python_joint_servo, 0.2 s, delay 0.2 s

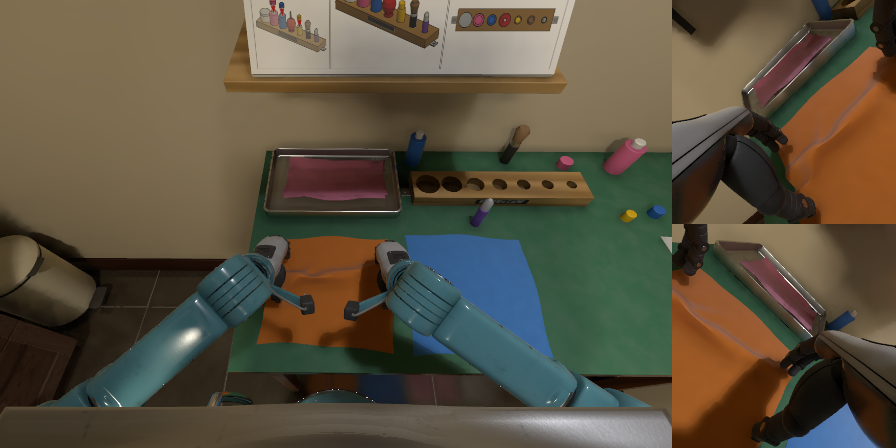R joints 13 22 -51 122 -11 -87 55, 369 -91 795, -1 0 -100, 100 -1 -1, 75, tips 15 2 125, 22 91 126, 4 91 126. L joints 10 22 -45 122 -9 -84 49, 379 106 797, 0 0 -100, -100 1 0, 74, tips 15 -2 124, 21 -92 126, 4 -91 125. Torso joints 319. Base. Head 0 57. Camera 134 0 1361, 54 0 -84, 0 -100 0
right.servo_j([0.232, 0.385, -0.894, 2.123, -0.192, -1.513, 0.959])
right.gripper.move(0.075)
right.move_thumb(0.015, 0.002, 0.125)
right.move_index(0.022, 0.091, 0.126)
right.move_middle(0.004, 0.091, 0.126)
left.servo_j([0.178, 0.380, -0.784, 2.131, -0.165, -1.459, 0.849])
left.gripper.move(0.074)
left.move_thumb(0.015, -0.002, 0.124)
left.move_index(0.021, -0.092, 0.126)
left.move_middle(0.004, -0.091, 0.125)
torso.move(0.319)
base.move(0.000, 0.000, 0.000)
head.move(0.000, 1.000)

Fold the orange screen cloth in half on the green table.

right.servo_j([0.223, 0.383, -0.900, 2.100, -0.203, -1.487, 0.968])
right.move_thumb(0.015, 0.002, 0.124)
right.move_index(0.021, 0.091, 0.126)
right.move_middle(0.004, 0.091, 0.125)
left.servo_j([0.160, 0.386, -0.788, 2.114, -0.179, -1.426, 0.861])
left.gripper.move(0.075)
head.move(0.002, 1.000)
